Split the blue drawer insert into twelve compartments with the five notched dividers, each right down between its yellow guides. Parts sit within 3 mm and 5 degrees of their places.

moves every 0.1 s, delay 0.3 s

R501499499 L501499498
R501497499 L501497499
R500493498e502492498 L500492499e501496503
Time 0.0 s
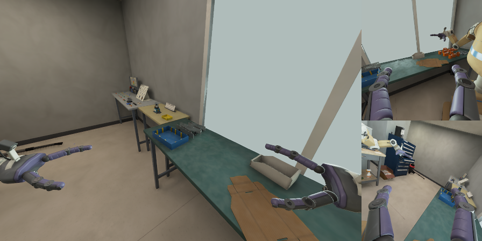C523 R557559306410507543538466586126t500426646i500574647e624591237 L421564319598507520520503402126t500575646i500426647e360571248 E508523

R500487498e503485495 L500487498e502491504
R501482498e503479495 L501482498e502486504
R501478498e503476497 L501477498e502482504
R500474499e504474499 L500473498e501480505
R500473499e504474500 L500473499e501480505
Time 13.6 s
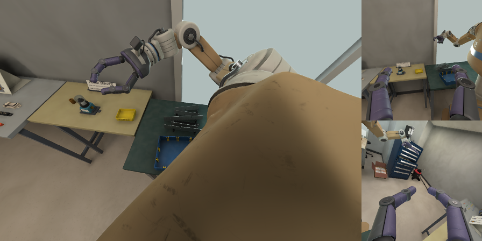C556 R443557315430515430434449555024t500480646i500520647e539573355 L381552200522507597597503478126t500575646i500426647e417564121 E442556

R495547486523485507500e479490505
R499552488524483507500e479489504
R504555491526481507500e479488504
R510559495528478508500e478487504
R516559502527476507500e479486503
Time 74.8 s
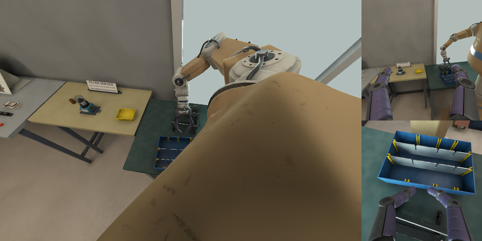C556 R504655337508580440401499485025t500480646i500520647e528556362 L381552200522507597597503478126t500575646i500426647e417564121 E442556

R501499509501481500500
R501499508501482500500
R502499508501481500500e475504492
R502499508501481500500
R502499507501482500500
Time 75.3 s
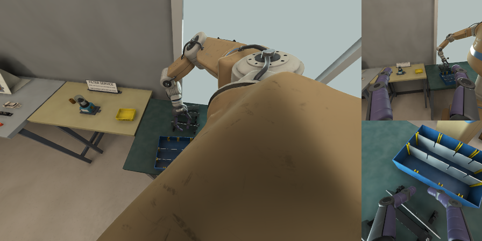C556 R504655342528581448413499451025t500480646i500520647e513555360 L381551200522507597597503478126t500575646i500426647e417564121 E442556

R501499508501481500500
R502499508500480500500
R502499508500482500500
R502499508501482501500
R502499508501481501500e490503495
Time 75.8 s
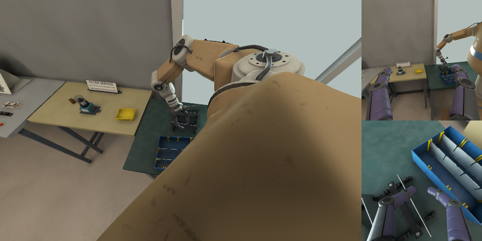C556 R505655347545581462436500424025t500480646i500520647e503555355 L381551200522507597597503478126t500575646i500426647e417564121 E442556

R503500507500482500500e491502493
R503500506500483500500e490500494
R502502506501485500500
R502506505501488500500
R502509503500492501500
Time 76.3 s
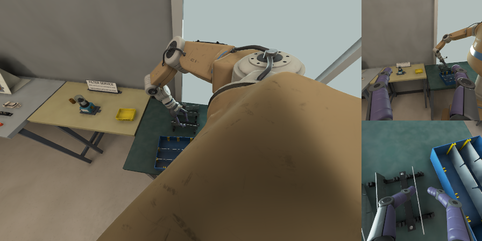C556 R506655352554582480465500406025t500480646i500520647e498555353 L381552200522507597597503478126t500575646i500426647e417564121 E442556

R501509501
R502507501500499500500
hold
hold
hold
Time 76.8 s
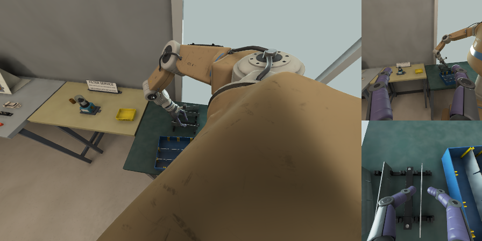C556 R506659354556582488480500402025t500480646i500520647e496558350 L381552200522507597597503478126t500575646i500426647e417564121 E442556

R502505500t500505500i500494500
R502511500e499515493
R502512500t500505500i500494500e499517492
R502509500t500505500i500494500e499513493
R502505500t500505500i500494500
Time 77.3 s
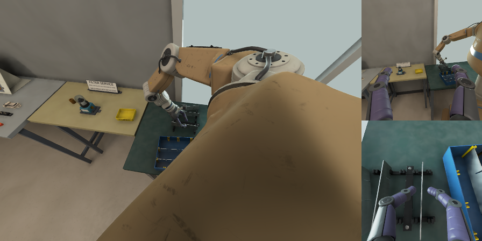C556 R506662354556582489481500402020t500482646i500518647e495561349 L381552200522507597597503478126t500575646i500426647e417564121 E442556

Rt500505500i500494500
R501499500t500505500i500494500
Rt500505500i500494500
Rt500505500
Rt500508496i500487493
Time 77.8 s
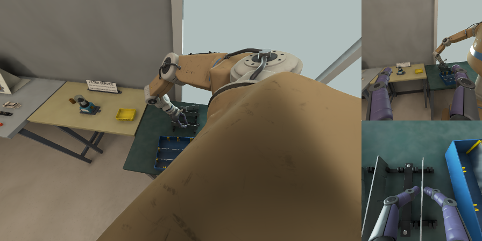C556 R506665354557582489481500402004t500490646i500510647e495564347 L381551200522507597597503478126t500575646i500426647e417564121 E442556

Rt500516491i500475485
R502497500t500522486i500466476
R502488500t500521487i500468478
R502477500t500521487i500467478
R502466499500501500500t500521488
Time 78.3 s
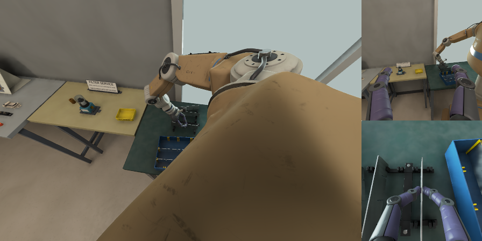C556 R506665354556582489481500402000t500493646i500506647e496564348 L381551200522507597597503478126t500575646i500426647e417564121 E442556

R500461497500502500500e507467514
R496469491500508500500e505477509
R493481485499515501500e505491506
R491491481499518501500e505499503
R491497480499518501500e504500501
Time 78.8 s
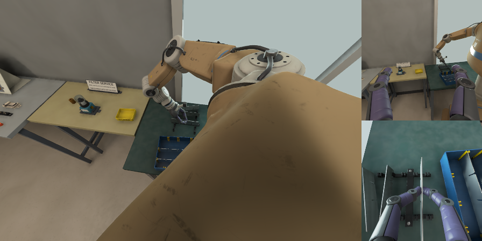C556 R505650353555582488478500402000t500494645i500506646e500551355 L381551200522507597597503478126t500575646i500426647e417564121 E442556

R491500480500518502500e506503503
R491499480500519502500
R491499480500519502500
R490499480500518502500
R490499480500518502500e510501504
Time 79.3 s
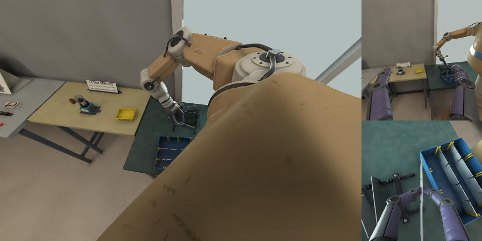C556 R499648342546584471447499415000t500494645i500506646e505551358 L381552200522507597597503478126t500575646i500426647e417564121 E442556

R490499480500518502500
R491499480500518502500
R491499480500519501500
R491499480501518501500
R491499480501518502500
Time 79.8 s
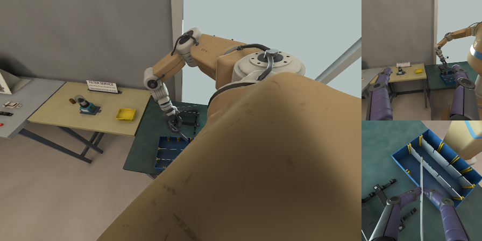C556 R493648331531585458422498438000t500494645i500506646e513552360 L381552200522507597597503478126t500575646i500426647e417564121 E442556

R491499480501519502500
R491499480501519502500
R491498480501518501500
R490498479500518501500
R491499481500517501500
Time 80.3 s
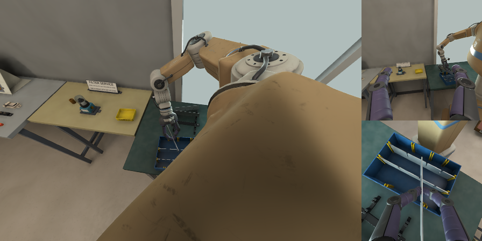C556 R487648319513587452405497468000t500494645i500506646e521555362 L381552200522507597597503478126t500575646i500426647e417564121 E442556

R493499483501515501500
R495501486501513501500
R495502489501510501500
R497503493500507501500
R499503495500504501500
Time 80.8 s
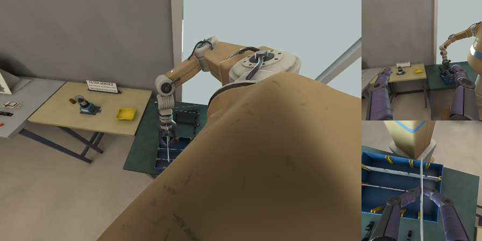C556 R480648309497588452400496499000t500494645i500506646e526559361 L381552200522507597597503478126t500575646i500426647e417564121 E442556

hold
R502500500
hold
hold
R501499500
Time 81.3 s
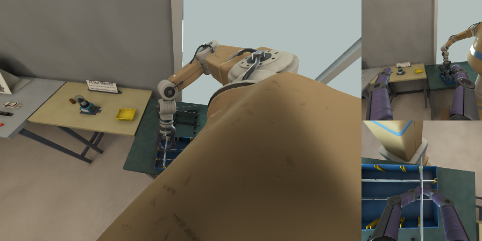C556 R479650306492588453400495508000t500494645i500506646e527560361 L381552200522507597597503478126t500575646i500426647e417564121 E442556

hold
R501500501
R500503502499501501500
R500505501
R501506501500500501500e497500500
R501507500
R501506498
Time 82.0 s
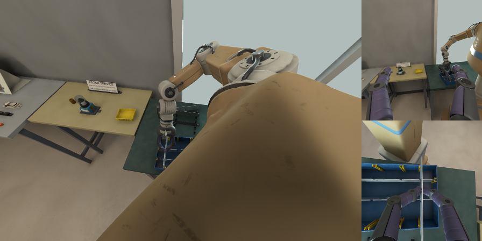C556 R478651306491587452401494509000t500494645i500506646e527561360 L381552200522507597597503478126t500575646i500426647e417564121 E442556

R501507497
R501510499499500500500
R502513502497500501500
R502517503494500501500
R501517503494500501500
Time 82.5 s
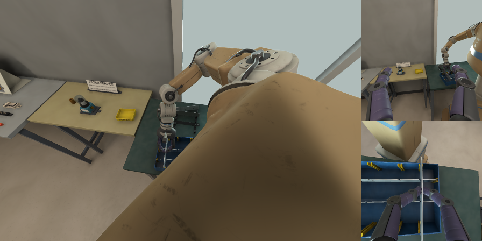C556 R478656306491587452401494509000t500494645i500506646e525563360 L381552200522507597597503478126t500575646i500426647e417564121 E442556

R501516502496500500500
R501513501498500500500
R501509501
R501505500
R502502500
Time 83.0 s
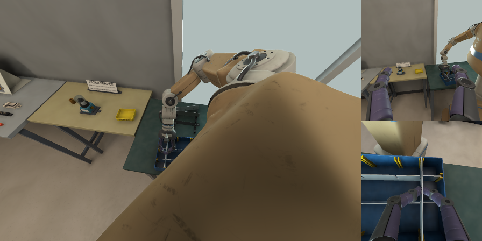C556 R478665307490583445401495509000t500494645i500506646e524568357 L381552200522507597597503478126t500575646i500426647e417564121 E442556

hold
hold
R502499500t500516492i500474485
R502498500t500505498i500491496
R501498500499500500500t500499500i500501500
R501496500t500497500i500503500
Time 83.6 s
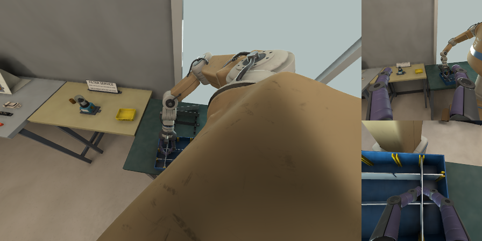C556 R478666307490583445401494509000t500494645i500506646e524569357 L381552200522507597597503478126t500575646i500426647e417564121 E442556

R501488500500500500500t500495500i500504500
R502479502t500486499i500513499
R504475508501495500500t500489500
R508477516501490500500i500509500
R511485523501486499500
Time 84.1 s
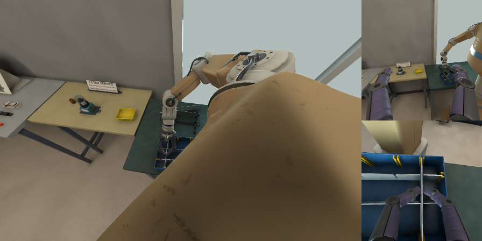C556 R478663307490583444401495509004t500489646i500510647e526567358 L381552200522507597597503478126t500575646i500426647e417564121 E442556

R513494528501483499500
R513498530502482499500
R513499530502482499500e482489499
R513499529502482500500e480490499
R513499529502482500500
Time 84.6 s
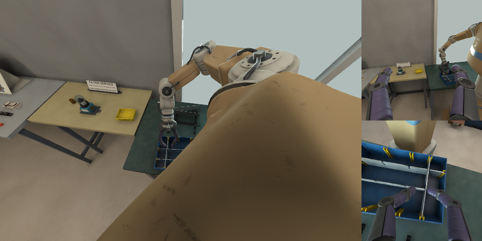C556 R484655318503584446401495486024t500479646i500520646e522559360 L381552200522507597597503478126t500575646i500426647e417564121 E442556

R514499529503481500500
R514499529503482500500
R514499529503482500500
R514499529502482500500
R514499528502482500500
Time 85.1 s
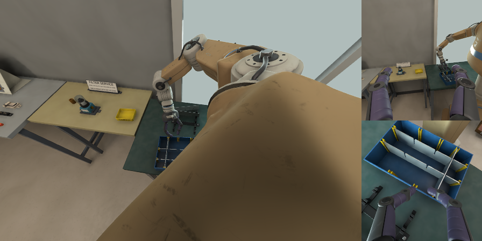C556 R491655335521586453411496454024t500479646i500520647e514555360 L381552200522507597597503478126t500575646i500426647e417564121 E442556

R514499529503482501500
R514499529503482501500
R514499528502482501500
R514500528502482501500
R514499529502481501500e497504498
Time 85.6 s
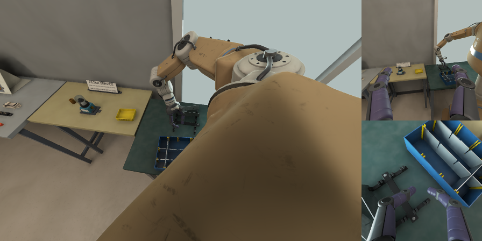C556 R498655351534588466432497427024t500479646i500520647e508553358 L381552200522507597597503478126t500575646i500426647e417564121 E442556

R514499528502482501500
R515499528502482501500
R514499526502483502500e505501502
R513501524502484502500e506504502
R510505519501488501500e501508498
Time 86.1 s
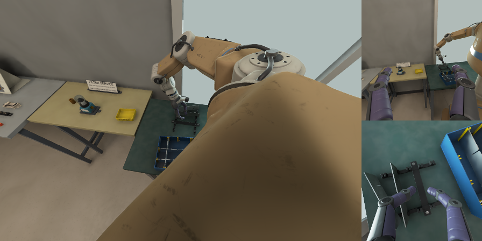C556 R506655367541589481461499408024t500479646i500520647e507553358 L381551200522507597597503478126t500575646i500426647e417564121 E442556

R508508515501491501500e499510497
R505508508501494501500e499510497
R503508502
hold
hold
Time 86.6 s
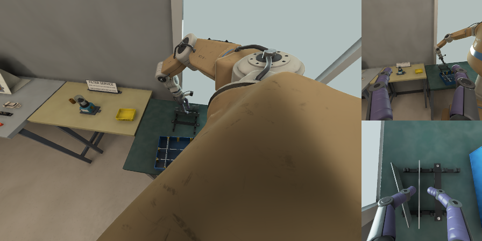C556 R511658379542591493484500401024t500479646i500520647e509556358 L381552200522507597597503478126t500575646i500426647e417564121 E442556

R501499499
hold
R501500500t500504500i500495500
R501505500
R502510499t500504500i500495500
R502510499t500504500i500495500
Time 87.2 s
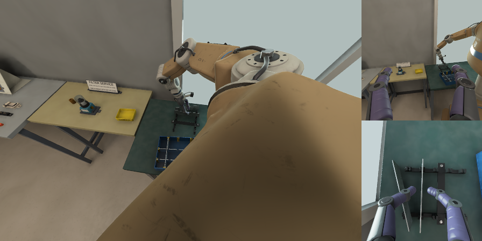C556 R511660379542591493485500401024t500479646i500520647e509558357 L381552200522507597597503478126t500575646i500426647e417564121 E442556

R501508500t500504500i500495500
R501505500t500504500i500495500
R501501499t500504500i500495500
Rt500504500i500495500
Rt500504500i500495500
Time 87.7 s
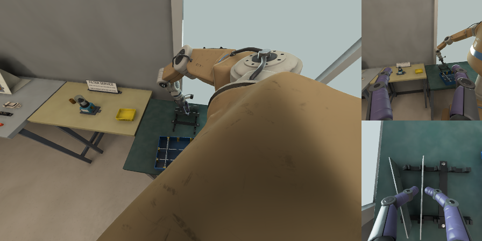C556 R511665379542591493485500401010t500486646i500513647e506563354 L381552200522507597597503478126t500575646i500426647e417564121 E442556

Rt500504501i500495500
Rt500504501
Rt500504498i500492496
R502497500t500512493i500480489
R502488500500501500500t500519487i500469479
